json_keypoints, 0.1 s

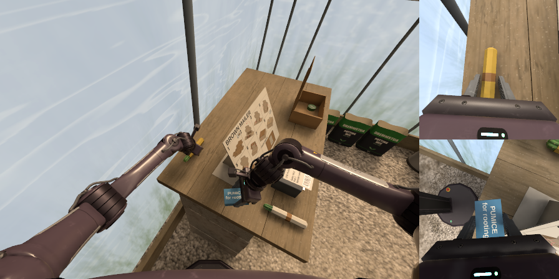R 395 -102 914, 1 34 -94, 100 -1 0, 59. L 682 79 837, 51 -11 -85, -50 -85 -19, 41. Base. Head 0 49. Camera 134 -1 1550, 65 0 -76, 0 -100 0
{"right": {"points": [394.0, -143.5, 1026.9, 355.1, -101.9, 914.1, 434.2, -102.4, 914.3]}, "left": {"points": [620.8, 91.9, 939.5, 667.1, 52.9, 831.6, 697.5, 104.2, 843.1]}, "base": [0.0, 0.0, 0.000], "head": [0.000, 0.861]}

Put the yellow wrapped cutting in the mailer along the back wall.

{"right": {"points": [393.9, -143.6, 1027.2, 355.9, -102.0, 914.5, 433.0, -102.5, 914.7]}, "left": {"points": [620.9, 92.1, 939.6, 668.0, 54.3, 831.9, 696.9, 103.2, 842.9]}}
